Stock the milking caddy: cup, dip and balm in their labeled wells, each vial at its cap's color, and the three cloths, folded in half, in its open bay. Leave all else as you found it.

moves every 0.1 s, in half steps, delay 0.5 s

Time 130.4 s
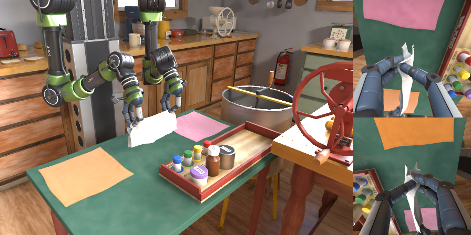C524 R462612475500600500434500575000t500500640i512512645m488511645e378596514 L498612505499600500572500430000t500485635i512475645m488476646e469596593

B470532503
B481521502
B492510501
B498511501
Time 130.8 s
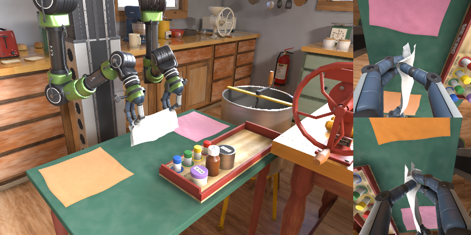C524 R464612487500600500433500574000t500500640i512512645m488511645e380595528 L499612517500600500572501431000t500485635i512475645m488476646e470596608

B498523502
B495540504
B493552505
B492559505
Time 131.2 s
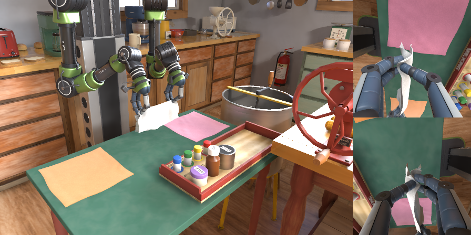C524 R466611506500600499433501574000t500500640i512512645m488511645e381596542 L502612536499600499573500432000t500485635i512475645m488476646e471596621

B492561505
B493556505
R494502493501500498500 B494547504
B496534503
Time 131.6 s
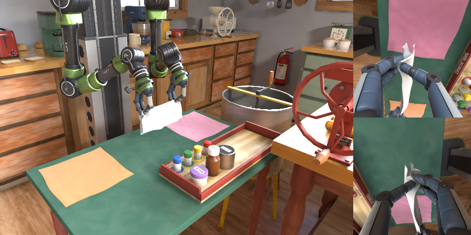C524 R473613511500600501432500573000t500500640i512512645m488511645e391596551 L508612542500600501573501432000t500485635i512475645m488476646e479596633

B497519502
L495498497501502498500
hold
hold
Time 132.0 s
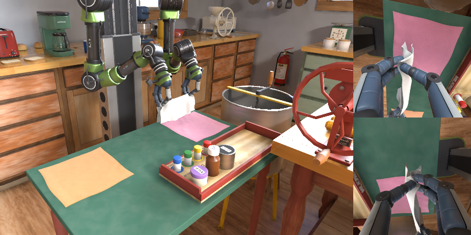C524 R491612533499600499431500572000t500500640i512512645m488511645e406596569 L525612564499600500574500433000t500485635i512475645m488476646e494596651

hold
hold
hold
hold
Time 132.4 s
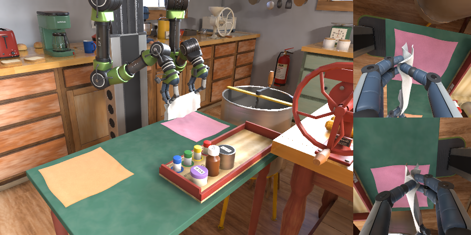C524 R495612539500600500431500572000t500500640i512512645m488511645e409595573 L530612570499600500574500433000t500485635i512475645m488476646e496596655

hold
hold
hold
hold
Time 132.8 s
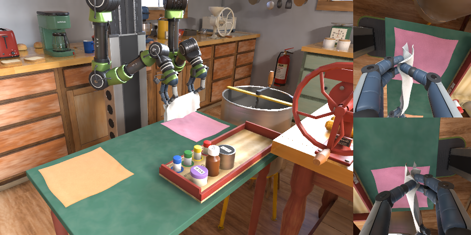C524 R495612538500600500431500572000t500500640i512512645m488511645e409595573 L529612569500600500574500433000t500485635i512475645m488476646e496596655

hold
hold
hold
hold
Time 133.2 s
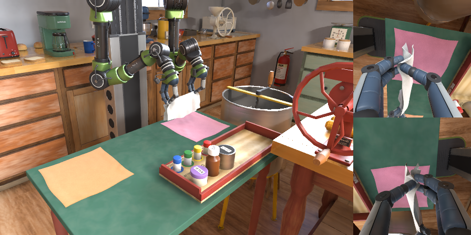C524 R495612538500600500431500572000t500500640i512512645m488511645e409595573 L529612569500600500574500433000t500485635i512475645m488476646e496596655

hold
hold
hold
hold
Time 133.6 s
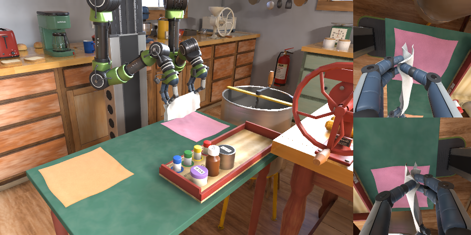C524 R495612538500600500431500572000t500500640i512512645m488511645e409595573 L529612569500600500574500433000t500485635i512475645m488476646e496596655

hold
R511496490 L511496490
R524492476 L526494477500502500500
R543488460500502500500 L545490459498502499500
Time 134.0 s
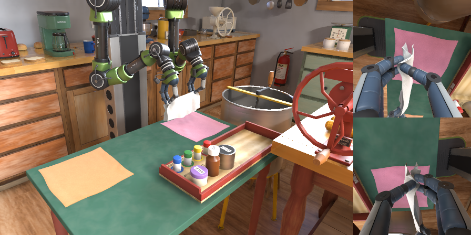C524 R495612538500600500431500572000t500500640i512512645m488511645e409595573 L529612569500600500574500433000t500485635i512475645m488476646e496596655

R555484448498502499500 L557488447498504499500
R563484441498504499500 L565486440
R566486438 L566486438499504497500
R566488438497502497500 L564488437497502497500
R564490437 L564490437
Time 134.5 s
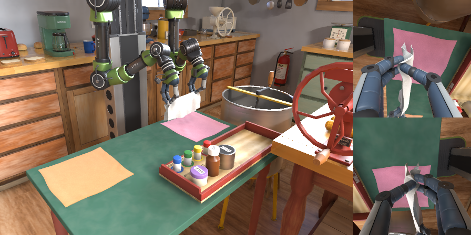C524 R497612536500600500431500572000t500500640i512512645m488511645e414596572 L532612567500600500574500433000t500485635i512475645m488476646e497596651

R563490439497500497500 L564490437497500497500
R563492436497500497500 L566490438495500496500
R564492437495500496500 L564492437495500496500
R564494437495500496500 L564494437495500496500
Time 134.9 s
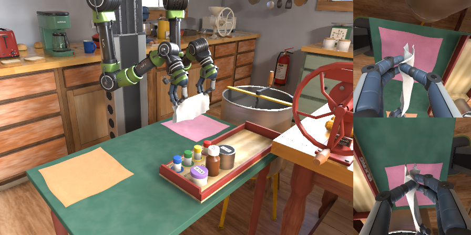C524 R508609526500600500432500573000t500500640i512512645m488511645e428596566 L543610557500600500572500431000t500485635i512475645m488476646e502596638

R563494439495500496500 L564494437495500496500
R564494437495500496500 L566492438495500496500
R564494437494500495500 L564492437495500496500
R564494437494500495500 L564494437496500494500
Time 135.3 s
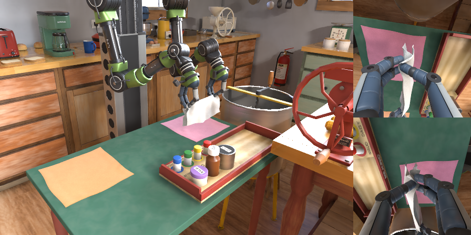C524 R519608515502600498432503573000t500500640i512512645m488511645e439594560 L554609546502600498572497431000t500485635i512475645m488476646e508593626

R563496439 L564496437494500493500
R563496436495500496500 L564496437
R564498437495500496500 L565496435494500495500
R564498437494500493500 L567496436
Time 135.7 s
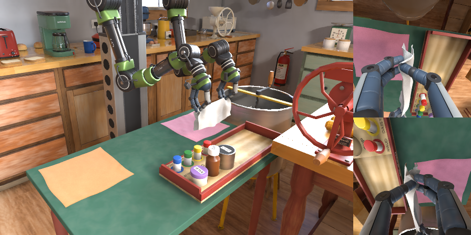C524 R530607503504600496432505573000t500500640i512512645m488511645e449590554 L566608534504600496572494431000t500485635i512475645m488476646e515589616

R564500437 L567500436495500496500
R564502437495500496500 L567502436495500496500
R564504437495500496500 L564504437494500495500
R563506439495500496500 L564506437494500495500
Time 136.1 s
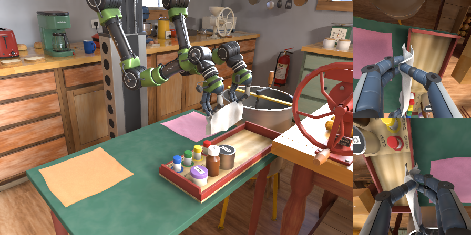C524 R542607492506600494432509573000t500500640i512512645m488511645e458585548 L577607523507600494572491431000t500485635i512475645m488476646e521584607

R563510441495500496500 L563508439
R559512444495500496500 L560512442495500496500
R552520449495500496500 L555520448496500494500
R545528455495500496500 L545528455
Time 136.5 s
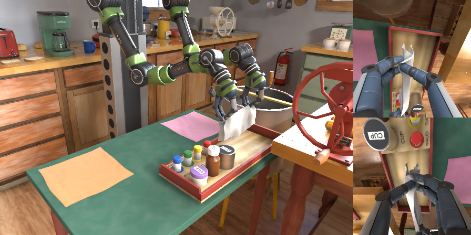C524 R553608481508599491432512573000t500500640i512512645m488511645e467578541 L589608512508599492572488431000t500485635i512475645m488476646e529577598

R533530467 L533528467497500497500
R522524477497500497500 L523524478496500498500
R511514490 L511514490
hold
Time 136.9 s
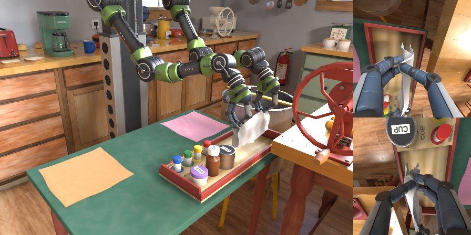C524 R564610471510599489433514572000t500500640i512512645m488511645e475570535 L600610501510599490572485432000t500485635i512475645m488476646e535567590

R499500502 L499500502
L499498502
R497498501
hold
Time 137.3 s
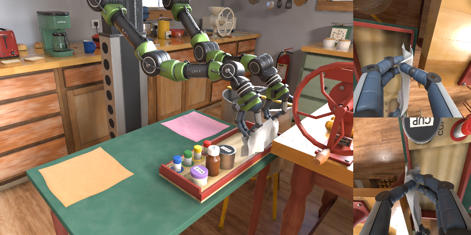C524 R570615465511599488433516572000t500500640i512512645m488511645e479564531 L606615495512599489571483432000t500485635i512475645m488476646e539561586

hold
hold
L497496503
R497496503
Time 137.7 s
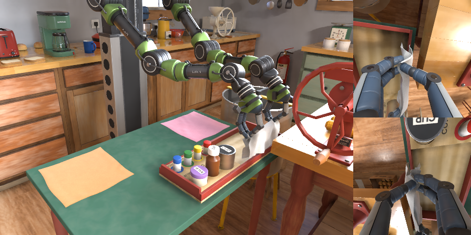C524 R571615464512599487433517572000t500500640i512512645m488511645e479564531 L607615495512599488571483432000t500485635i512475645m488476646e539561586

L498496504
L498496504
hold
hold
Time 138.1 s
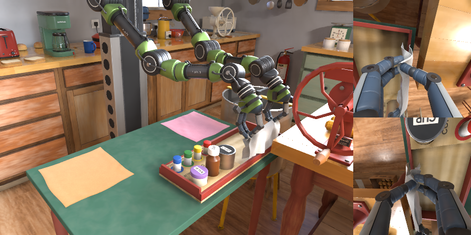C524 R571615464512599487433517572000t500500640i512512645m488511645e479564531 L607615494512599488571483432000t500485635i512475645m488476646e539561586

hold
hold
hold
hold
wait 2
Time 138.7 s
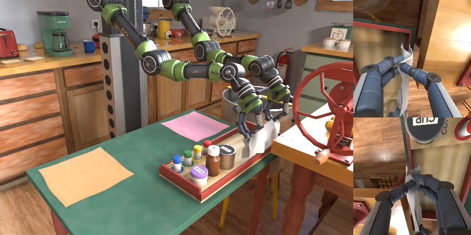C524 R571615464512599487433517572000t500500640i512512645m488511645e479564531 L607615495512599488571483432000t500485635i512475645m488476646e539561586

R495498506495500496500 L495500506497500497500
R488500512493500492500 L489500510493500492500
R483504518488500488500 L481504518489500486500
R477508522484502486500 L477504522485500484500
R476512524483502485500 L475508526483500483500
R475514526483500485500 L475512526483500483500
R476518524483500483500 L476516524485500484500
R476522524484500486500 L476520524487500485500
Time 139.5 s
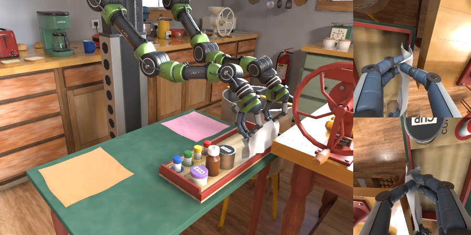C524 R570615466515598484434522571000t500500640i512512645m488511645e476569534 L606615496516598485571478433000t500485635i512475645m488476646e536566589

R477526522486500487500 L476524524487500485500
R478526523488500488500 L476526524488500488500
R477528522489500490500 L477528522490500489500
R477528522491500491500 L477526522491500491500
